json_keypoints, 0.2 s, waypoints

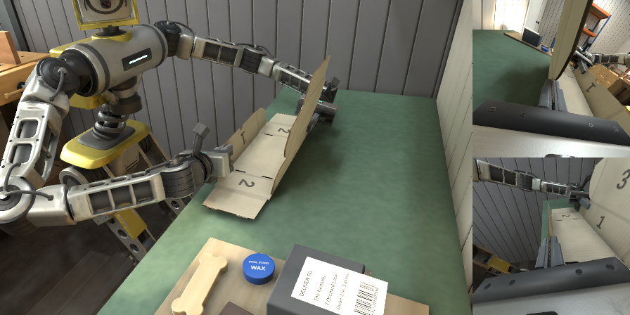R 401 -74 66, 2 98 -19, 99 1 13, 3. L 550 120 63, -1 -100 -9, -98 -1 20, 2. Base. Camera 751 -729 492, -38 77 -52, 91 42 -4
{"right": {"points": [399.1, -192.1, 89.0, 389.8, -74.5, 64.3, 412.2, -74.3, 67.1]}, "left": {"points": [551.8, 239.6, 73.6, 539.5, 120.0, 65.0, 561.4, 120.2, 60.4]}, "base": [0.0, 0.0, 0.000]}

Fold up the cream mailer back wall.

{"right": {"points": [412.2, -188.9, 77.1, 402.6, -71.1, 53.5, 423.0, -71.2, 53.9]}, "left": {"points": [545.3, 241.6, 65.4, 535.2, 122.1, 54.9, 555.2, 122.1, 54.6]}, "base": [-0.4, -0.1, 0.000]}
